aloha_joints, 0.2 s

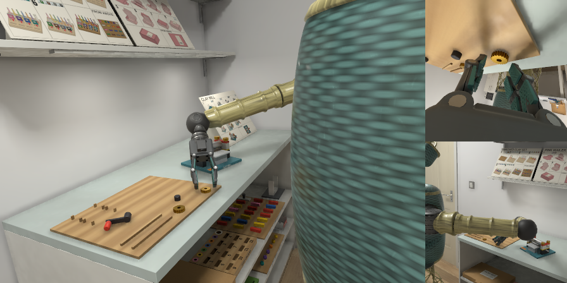R joints 90 39 77 102 -47 -77 84, 605 -39 47, -59 38 -71, -54 -84 -1, 48. Torso joints 621. Base. Camera -102 480 395, 76 -60 -24, -63 -77 -7
[1.567, 0.689, 1.345, 1.776, -0.817, -1.346, 1.468, 0.43, 0.621, 0.000, 0.000, 0.000]

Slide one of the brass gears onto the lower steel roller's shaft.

[1.559, 0.687, 1.341, 1.773, -0.824, -1.340, 1.465, 0.43, 0.620, 0.000, 0.000, 0.000]
